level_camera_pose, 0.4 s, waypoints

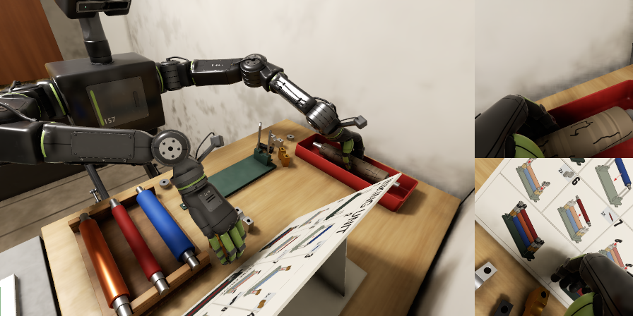R -22 437 298, 0 100 0, 78 0 -63, 75, tips 15 2 124, 21 92 126, 4 92 125, -13 92 122, -27 92 108. L 395 453 599, 32 91 -28, -77 7 -64, 38, tips 15 -20 124, 21 -73 125, 4 -73 126, -13 -72 122, -27 -73 109. Base. Camera 1321, 2 60 80, 100 -3 0
R494609325500600500578500437075t500500500i500500500m500500500r500500500l500500500 L599613400532591472423507436038t500500500i500500500m500500500r500500500l500500500 B500500500

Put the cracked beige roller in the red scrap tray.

Rl500501500 L599618400532591472423507436024t501470491i500517496m500509498r500503500l499501500
